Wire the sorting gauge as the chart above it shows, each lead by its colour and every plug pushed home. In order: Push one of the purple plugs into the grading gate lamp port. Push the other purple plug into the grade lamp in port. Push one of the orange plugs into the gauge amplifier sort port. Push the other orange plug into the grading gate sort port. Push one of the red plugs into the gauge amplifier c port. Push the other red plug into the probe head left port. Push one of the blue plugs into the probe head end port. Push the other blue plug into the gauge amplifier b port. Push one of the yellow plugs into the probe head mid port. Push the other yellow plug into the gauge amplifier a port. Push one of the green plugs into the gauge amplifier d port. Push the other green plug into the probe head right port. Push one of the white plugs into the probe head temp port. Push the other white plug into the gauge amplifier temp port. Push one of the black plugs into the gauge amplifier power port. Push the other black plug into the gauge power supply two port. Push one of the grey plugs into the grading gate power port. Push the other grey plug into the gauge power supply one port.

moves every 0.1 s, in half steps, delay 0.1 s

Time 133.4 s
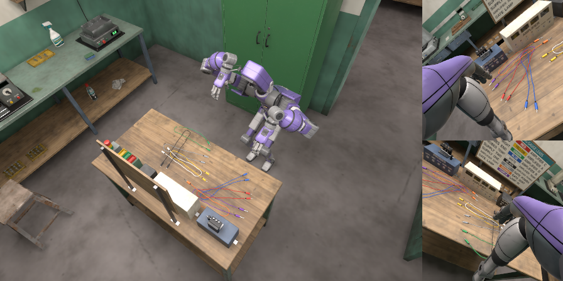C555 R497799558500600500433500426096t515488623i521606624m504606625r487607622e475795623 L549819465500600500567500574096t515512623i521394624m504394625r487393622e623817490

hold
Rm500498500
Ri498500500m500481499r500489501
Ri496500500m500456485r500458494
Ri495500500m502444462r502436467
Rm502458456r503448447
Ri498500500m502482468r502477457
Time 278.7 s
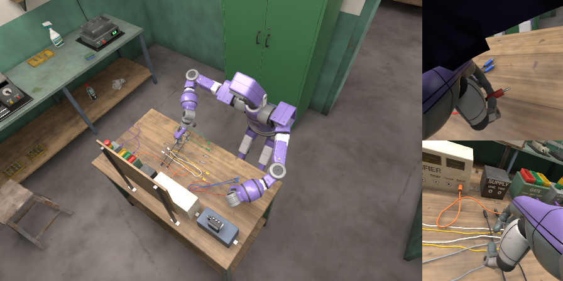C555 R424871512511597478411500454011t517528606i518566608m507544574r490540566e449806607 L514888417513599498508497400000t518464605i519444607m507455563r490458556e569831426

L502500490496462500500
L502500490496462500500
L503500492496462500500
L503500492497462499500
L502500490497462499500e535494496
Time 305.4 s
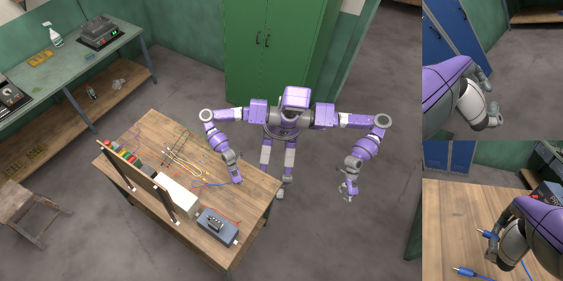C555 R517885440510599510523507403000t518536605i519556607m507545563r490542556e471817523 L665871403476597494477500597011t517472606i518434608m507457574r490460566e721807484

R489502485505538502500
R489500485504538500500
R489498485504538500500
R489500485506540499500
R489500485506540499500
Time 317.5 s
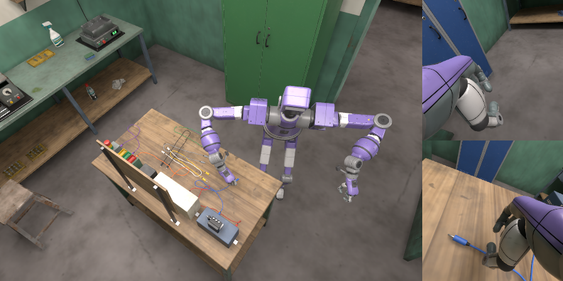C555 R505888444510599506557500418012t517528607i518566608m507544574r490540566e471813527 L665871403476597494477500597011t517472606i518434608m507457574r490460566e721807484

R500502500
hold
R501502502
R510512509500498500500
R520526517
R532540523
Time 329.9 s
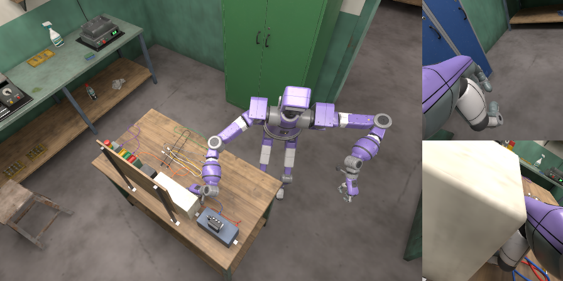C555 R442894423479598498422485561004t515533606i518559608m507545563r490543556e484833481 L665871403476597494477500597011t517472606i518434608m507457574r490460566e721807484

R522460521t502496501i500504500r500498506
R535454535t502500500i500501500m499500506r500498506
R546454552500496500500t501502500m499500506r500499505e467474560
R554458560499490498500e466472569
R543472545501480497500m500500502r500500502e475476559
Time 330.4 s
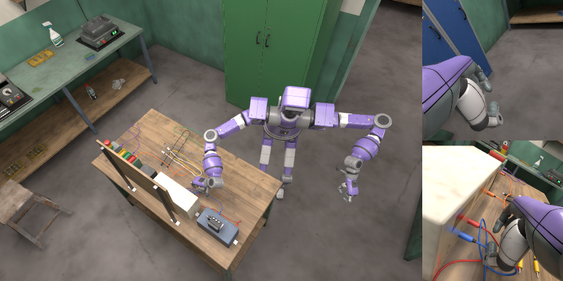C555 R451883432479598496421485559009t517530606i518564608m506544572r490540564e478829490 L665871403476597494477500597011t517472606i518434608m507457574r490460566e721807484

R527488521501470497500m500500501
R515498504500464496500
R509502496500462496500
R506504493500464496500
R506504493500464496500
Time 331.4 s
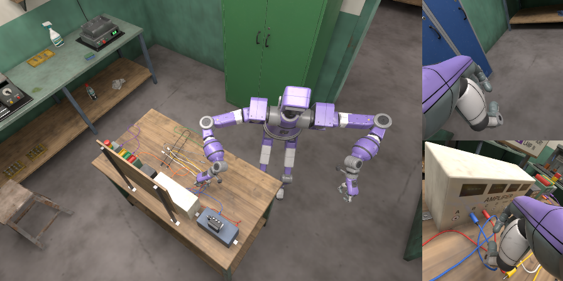C555 R458881433490599486401490500008t517531606i518564608m506543574r490540566e472821511 L665871403476597494477500597011t517472606i518434608m507457574r490460566e721807484

R506504493501464497500
R506504493500464496500
R506504493498464496500
R506504493499464498500
R506504493501462497500
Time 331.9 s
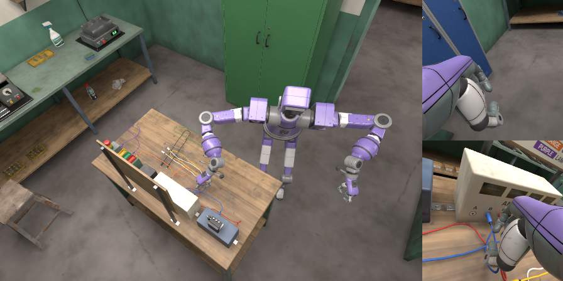C555 R460883431497599485406492467008t517531606i518564608m506543574r490540566e471818518 L665871403476597494477500597011t517472606i518434608m507457574r490460566e721807484

R506502493501462497500
R506502493501464497500
R506504493501464497500
R508504492503464497500
R508504492503464497500
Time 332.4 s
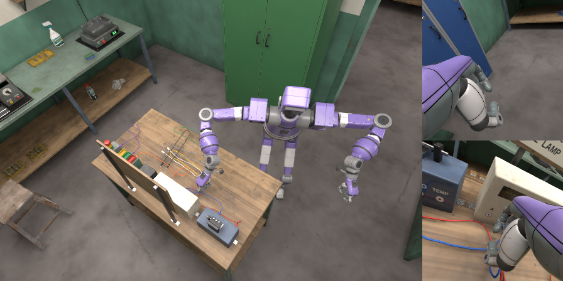C555 R462884429504599487423495437008t517531606i518564608m506543574r490540566e471815523 L665871403476597494477500597011t517472606i518434608m507457574r490460566e721807484

R506504493502464499500
R506504493502462499500
R506504493504464498500
R507504491503464497500
R507502491502464499500
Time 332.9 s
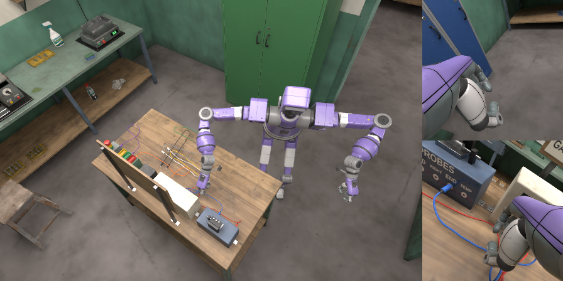C555 R464885428510599492448498414008t517531606i518564608m506543574r490540566e471814524 L665871403476597494477500597011t517472606i518434608m507457574r490460566e721807484

R506502493500468500500
R505502496502476499500
R503502497502488499500
R502500499500496500500
hold
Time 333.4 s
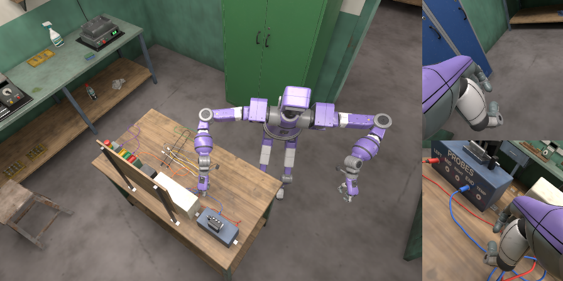C555 R466885426511599496467500406008t517531606i518564608m506543574r490540566e471815523 L665871403476597494477500597011t517472606i518434608m507457574r490460566e721807484

hold
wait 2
B500501496
B501506485
B503512470
B505518454
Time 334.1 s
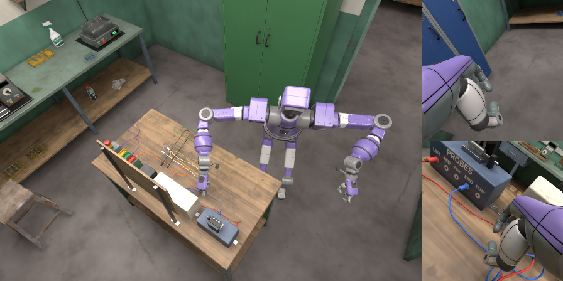C555 R465885428511599495466499406008t517531606i518564608m506543574r490540566e472815525 L663871402476597495478500598011t517472606i518434608m507457574r490460566e721807482

B507522442
B507526435
B508527430
B508527430
B507525434
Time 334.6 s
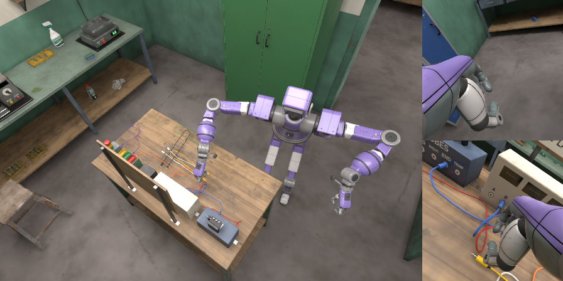C555 R458885453510599493446499416008t517531606i518564608m506543574r490540566e486815546 L646871385476597500500500600011t517472606i518434608m507457574r490460566e720807451

B506522442
B505519451
B504514464
B502507481
hold
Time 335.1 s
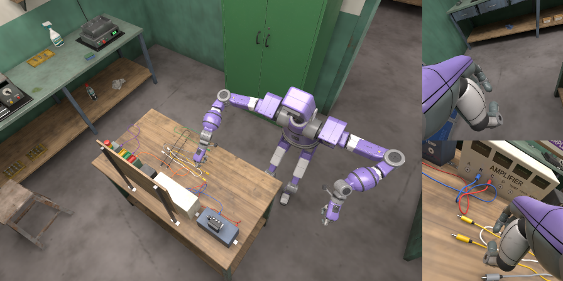C555 R457885477508599491430499428008t517531606i518564608m506543574r490540566e503815563 L628871372476597505520500598011t517472606i518434608m507457574r490460566e712807422

hold
hold
hold
hold
hold
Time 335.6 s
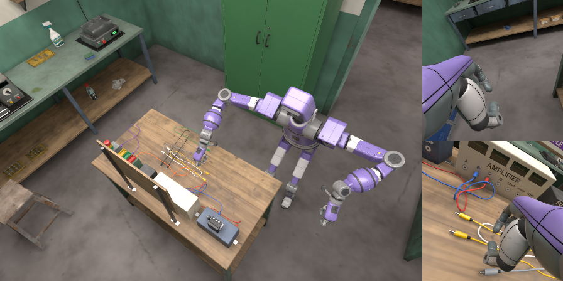C555 R457885478508599491430499429008t517531606i518564608m506543574r490540566e503815563 L626871372476597505521500598011t517472606i518434608m507457574r490460566e712807421

hold
R505512491500496500500t500498500i499501500
R512524482500492500500
R519536472500490500500i500501500
R519542468500488500500
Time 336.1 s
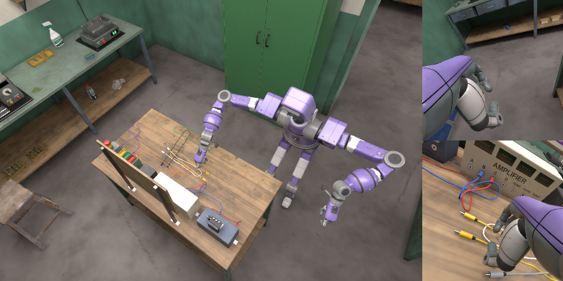C555 R458889476509599491432499426010t517529606i517565608m506544574r490540566e503816562 L626871372476597505521500598011t517472606i518434608m507457574r490460566e712807421

R522546465500486500500
R519544468500486500500
R513540479
R507536491500496500500
R501526497
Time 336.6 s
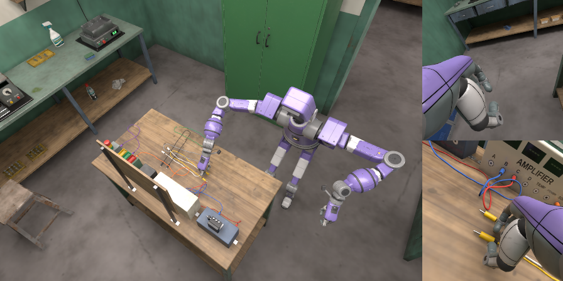C555 R463900469510599492440500420011t517529606i518565608m506544574r490540566e500823555 L626871372476597505521500598011t517472606i518434608m507457574r490460566e712807421

R502518499
hold
R500502500
hold
Rt501499500
Rt501502500i500497500
Rt500505500i500495500
hold
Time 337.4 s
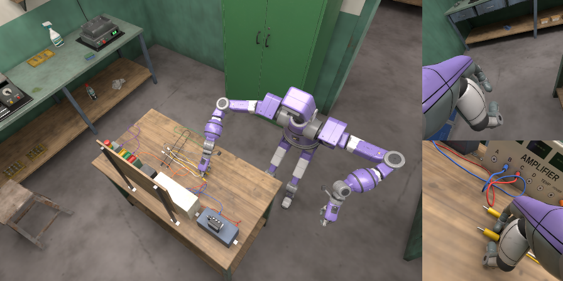C555 R463903468510599492441500420010t518529606i518564608m506544574r490540566e500825554 L626871372476597505521500598011t517472606i518434608m507457574r490460566e712807421

Ri501495500
Ri500495500
Rt500501500
Rt500502500i500498500
Rt501502498i501497498
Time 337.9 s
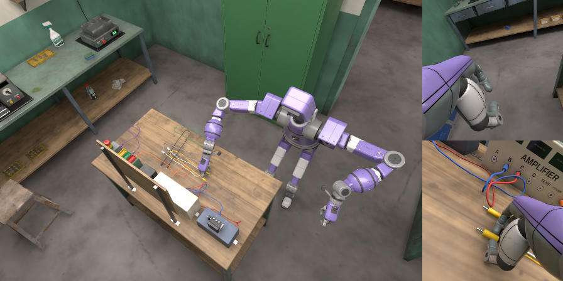C555 R463903468510599492440500420002t517534606i518558608m506543574r490540566e500825554 L626871372476597505521500598011t517472606i518434608m507457574r490460566e712807421

Rt502509495i502490494m500500498r500501498
Rt502516490i503484489m500500497r500500497
Rt502517490i503483489m500500497
R500492500t502518490i503483490m500500497r500500497
R500482500i503483490m500500497r500500497
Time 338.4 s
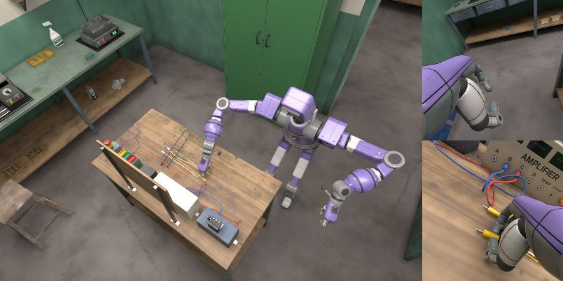C555 R463903468510599492440500420000t517536604i520556606m506544571r490540563e500825554 L626871372476597505521500598011t517472606i518434608m507457574r490460566e712807421

R498468501m500500497
R496456502t503518490i503483489m500500497r500500497
R495444504
R493438505i504483488m500500497r500501497
R495444504
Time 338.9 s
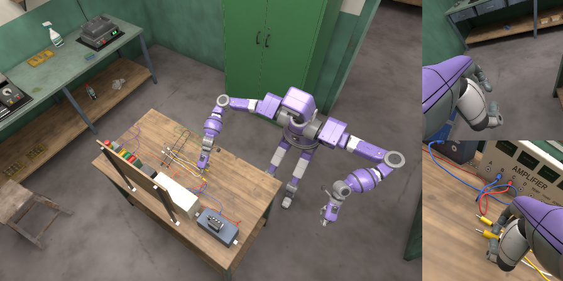C555 R462892469509599492440499420000t517536605i519556607m506544566r490540559e501821557 L626871372476597505521500598011t517472606i518434608m507457574r490460566e712807421

R494454502
R498476501m500501498r500501499
R498492501
hold
Rm500501499r500501499
R498496501
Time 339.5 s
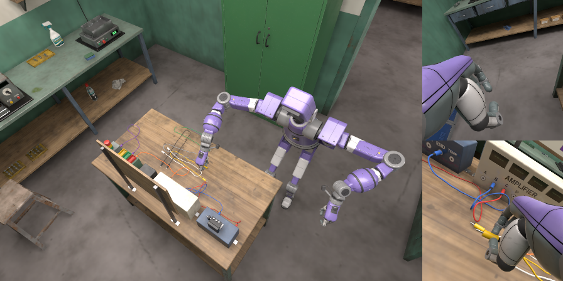C555 R462885470510599492441500420000t517536605i519556607m506545563r490542556e501818559 L626871372476597505521500598011t517472606i518434608m507457574r490460566e712807421

R491478504498508494500
R479458507493516490500
R468438512488524488500
R461422515485528485500
R460416517485530485500
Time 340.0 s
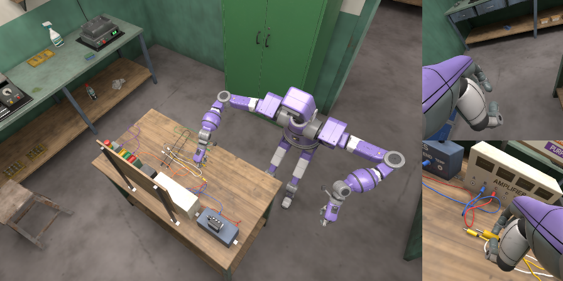C555 R458876471515598486432500427000t517536605i519556607m506545562r490543556e502816560 L626871372476597505521500598011t517472606i518434608m507457574r490460566e712807421

R461416515483530486500
R461416515481532486500
R465422515481530486500
R468424516480532489500
R474430516481532491500
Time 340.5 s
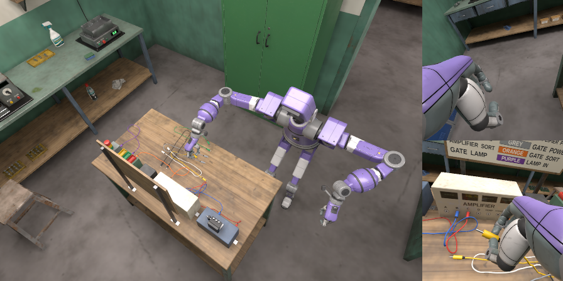C555 R447854474521591465414500449000t517536605i519556607m506545562r490543556e504812564 L626871372476597505521500598011t517472606i518434608m507457574r490460566e712807421

R480434513479532492500
R485440511479530492500
R489444509480530493500
R491446510479532496500
R494448511480532498500
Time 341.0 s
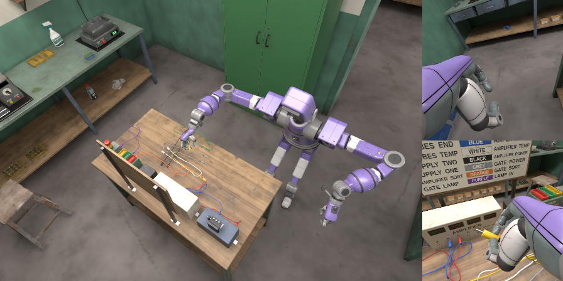C555 R442836477514581443403500476000t517536605i519556607m506545562r490543556e506808568 L626871372476597505521500598011t517472606i518434608m507457574r490460566e712807421

R496450511480532498500
R498452510478532499500e512494519
R498452510476532499500e511498515
R498452510477534501500
R498454510479532502500
